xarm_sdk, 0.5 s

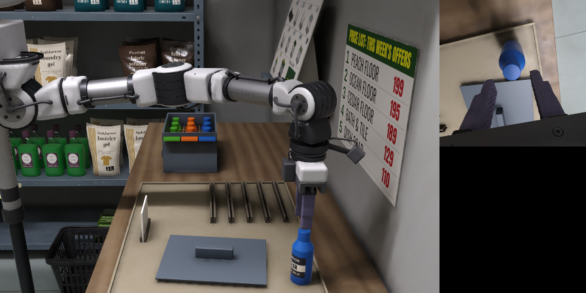R 851 -267 157, 0 0 -100, 0 -100 0, 42. Base. Camera 668 -1062 587, 3 94 -34, 100 -3 1
arm.set_servo_cartesian([851.0, -267.5, 156.7, -180.0, -0.1, 0.1])
arm.set_gripper_position(323)
base.move(0.0, 0.0, 0.0)

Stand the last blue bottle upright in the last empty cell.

arm.set_servo_cartesian([851.7, -267.1, 122.7, -180.0, -0.1, 0.2])
